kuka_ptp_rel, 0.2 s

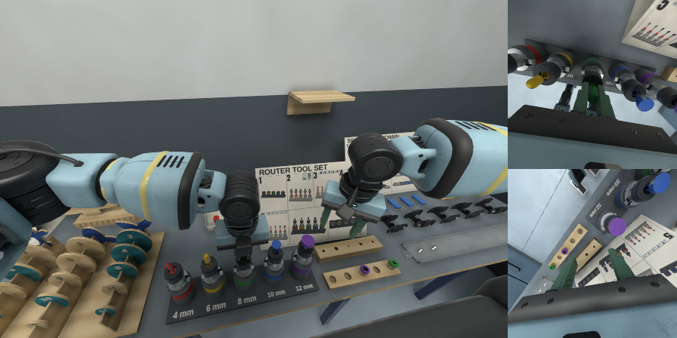R joints 129 63 -116 131 101 -82 101, 325 -272 236, 0 1 -100, 59 81 1, 58. L joints 107 8 -102 108 94 -78 97, 330 -29 179, 2 1 -100, -2 -100 -1, 15. Torso joints 513. Base. Head -10 36. Camera 104 -16 605, 80 -15 -58, -18 -98 0

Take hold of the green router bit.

L: PTP_REL {A1 1.01, A2 0.30, A3 1.26, A4 0.14, A5 1.36, A6 -1.08, A7 -0.25}
L: GRIP(0.0)
